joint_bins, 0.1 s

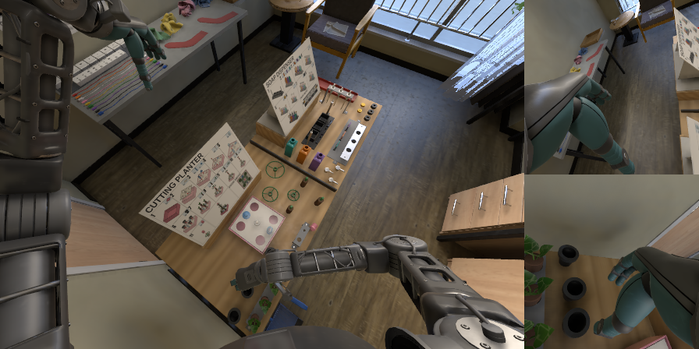R joints 20 33 -85 123 32 -56 -16, 141 49 140, 0 -1 -100, -17 99 -1, 69, tips 15 5 124, 24 88 125, 7 89 125, -10 40 66. L joints 79 26 -43 77 50 -94 22, 680 184 600, -1 0 -100, -98 18 0, 96, tips 15 12 123, 21 -106 124, 4 -106 125, -13 -107 122. Torso joints 553. Base. Head -10 66. Camera 219 -10 894, 40 -7 -91, -17 -99 0

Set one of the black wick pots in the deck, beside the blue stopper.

122 120 122 122 118 129 129 183 128 128 128 128 128 128 128 128 128 128 128 128 128 128 128 128 128 128 128 255 128 128 128 128 128 128 128 128 128 128 128 128 128 128 128 128 128 128
